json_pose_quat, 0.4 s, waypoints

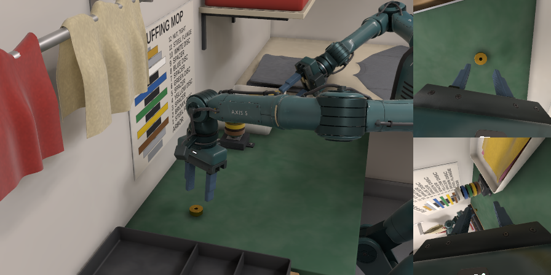R 448 -122 113, 59 66 -46, -31 -35 -89, 50. L 562 357 56, 6 2 -100, 90 -44 5, 50. Base. Camera 229 1330 700, 28 -85 -44, -95 -30 -1
{"right": {"position": [0.448, -0.122, 0.113], "rotation": [0.484, -0.799, 0.305, -0.185], "gripper": 0.050}, "left": {"position": [0.562, 0.357, 0.056], "rotation": [0.007, 0.847, 0.531, 0.032], "gripper": 0.050}, "base": [0.000, 0.000, 0.000]}

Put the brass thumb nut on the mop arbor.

{"left": {"position": [0.565, 0.376, 0.045], "rotation": [0.000, 0.779, 0.627, -0.001]}}
